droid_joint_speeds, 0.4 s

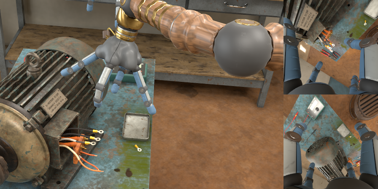R joints 41 92 -82 85 91 -98 -46, 776 -246 428, 0 0 -100, 0 100 0, 195, tips 0 -110 179, 109 0 179, 0 109 179, -109 0 179. L joints 31 97 -100 95 -102 84 -42, 779 147 338, 24 21 -95, -26 -93 -27, 109, tips 0 71 179, 141 0 162, 0 -58 179, -141 0 162. Torso joints 436. Camera 672 1170 1076, 0 -82 -58, -100 -5 6

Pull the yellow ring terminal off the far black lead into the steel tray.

[0.00, 0.00, 0.00, 0.00, 0.00, 0.00, 0.00, 0.00, 0.000, 0.000, 0.000, 0.000, 0.000, 0.000, 0.000, 0.000, 0.000, 0.000, 0.000, 0.000, -0.01, 0.00, 0.00, 0.00, 0.00, 0.00, 0.00, 0.63, 0.000, -0.045, -0.002, 0.000, 0.000, 0.000, 0.000, 0.036, -0.028, 0.000, 0.000, 0.000, 0.000]
